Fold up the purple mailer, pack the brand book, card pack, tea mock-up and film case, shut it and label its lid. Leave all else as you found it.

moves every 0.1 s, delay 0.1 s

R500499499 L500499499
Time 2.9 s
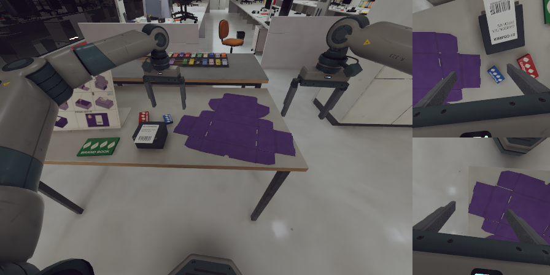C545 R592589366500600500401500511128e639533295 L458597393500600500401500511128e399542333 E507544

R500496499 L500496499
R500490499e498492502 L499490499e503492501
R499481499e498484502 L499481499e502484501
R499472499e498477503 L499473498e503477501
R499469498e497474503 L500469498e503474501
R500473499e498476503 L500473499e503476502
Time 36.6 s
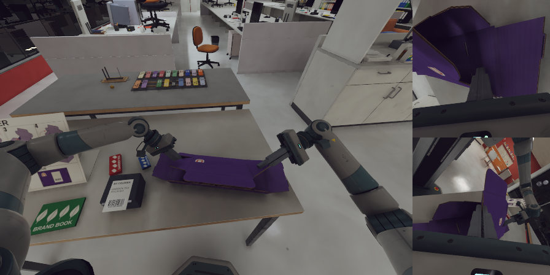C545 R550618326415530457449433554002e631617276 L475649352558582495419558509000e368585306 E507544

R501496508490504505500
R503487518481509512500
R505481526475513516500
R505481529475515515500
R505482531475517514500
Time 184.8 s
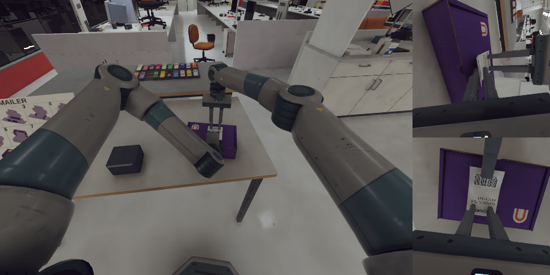C545 R512630393499599488401500511030e559556330 L510626373509547588505412547010e439549343 E507544

R501502498 L496500457488500501500e499493500
L496512460481500503500e493494500
L497526473479500503500e491502499
R501502497 L498536486482500502500e488511500
R500502489 L500531501489500501500
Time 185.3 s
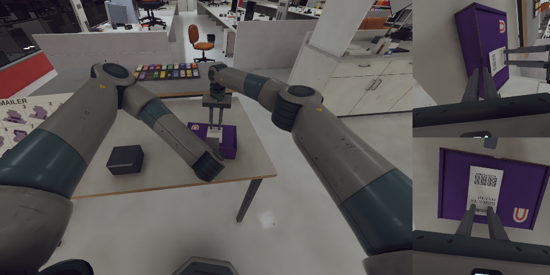C545 R512630394499599488401500511030e559556330 L509631358508566575507425565010e438548343 E507544

R498502480 L501519508
R498502472 L502508507
R498502469 L501502504
R498502470
R497502472
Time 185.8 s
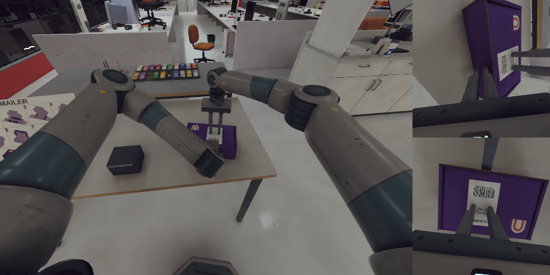C545 R511631385499599489401500511030e568556330 L509639360508571570507429570010e435552343 E507544

R497502472
R497502472
R497502471
R497502472
R498501480
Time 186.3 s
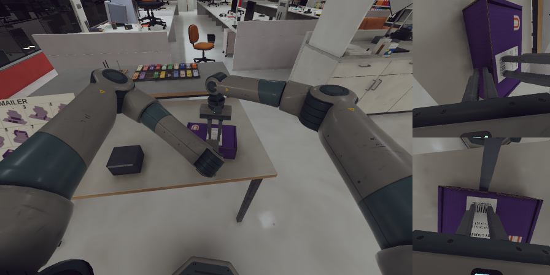C545 R510631373499599490401500511030e578555329 L509639360508571570507429570010e435552343 E507544

R499500489 L500499499
R500494496 L499494488
R500488498 L498489478
R500488499 L498489478
R500492499
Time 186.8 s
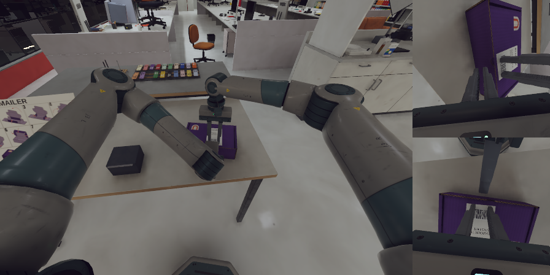C545 R509629369499599488401500511030e580554328 L508636355508571570507429570010e436551342 E507544

hold
hold
hold
hold
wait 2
R501498499
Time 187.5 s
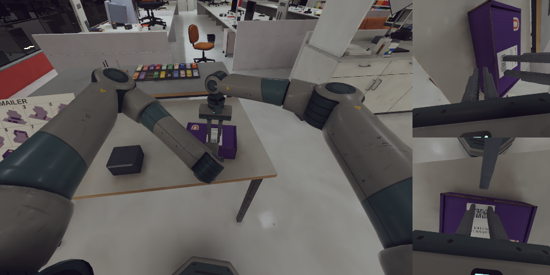C545 R509628369499599488401500511030e580554328 L508636354508571570508429570010e436551343 E507544

hold
hold
R500499498
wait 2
R500487499500500500540 L491478491498497499540
R504475499500500500540 L479457486496494498540e475467497
R520463496502500500540e519476495 L463446490492490495540e450457491
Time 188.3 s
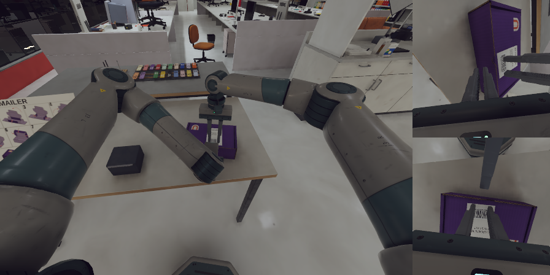C545 R509627369499599488401500511031e580553328 L507634353507571570507430571011e435550342 E507544

R540459493504500500528 L450449499489487493540e428458483
R554457492505500499500 L444452506488485491538e416462474
R558457492504500499500 L442452509487485491500
R558458492504500499500 L442452509487485491500
R558457491504500500500 L443452509487485491500
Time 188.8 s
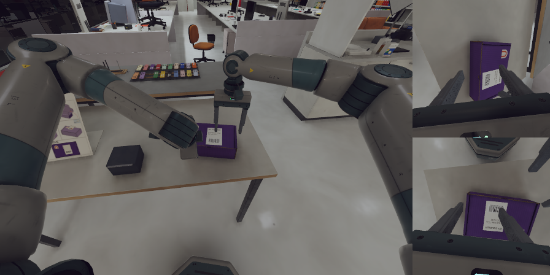C545 R526609367499600494401500511090e597540323 L486611352504581559485442580090e405531334 E507544

R558457491504500499500 L444453508487484491500
R555460491503500499500 L447455508487485492500
R537473494502500499500 L464469505491490494500
R518487497 L483485502
hold
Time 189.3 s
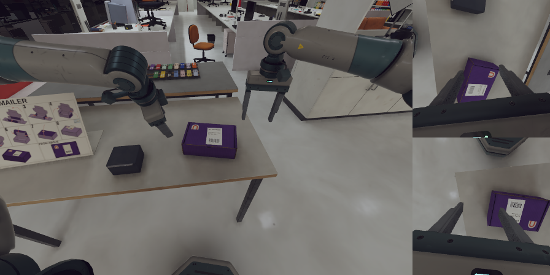C545 R551591365500600500401500511090e618532312 L462591356505590543460463584090e375524314 E507544

hold
hold
hold
hold
hold
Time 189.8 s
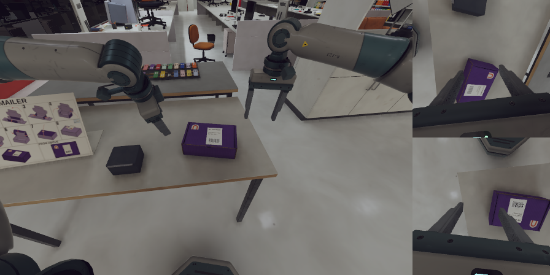C545 R552590364500600500401500511090e618531312 L461590356505591542459464583090e374524312 E507544

R500499499
hold
hold
hold
hold
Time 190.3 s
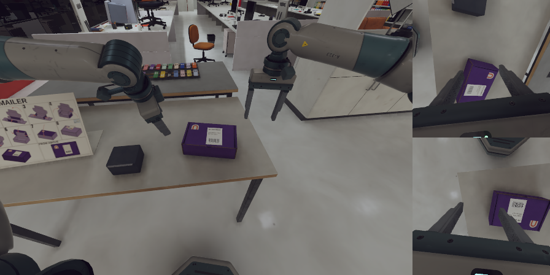C545 R552590364500600500401500511090e618531312 L461590356505591542459463583090e374524312 E507544

hold
hold
hold
hold
hold
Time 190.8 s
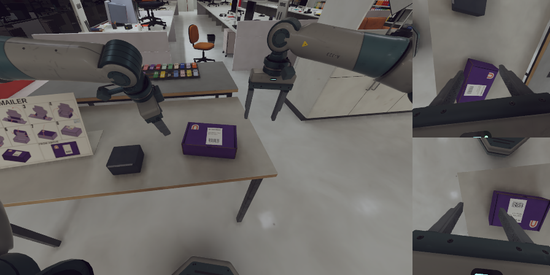C545 R552590364500600500401500511090e618531312 L461590356505591542459463583090e374524313 E507544

done
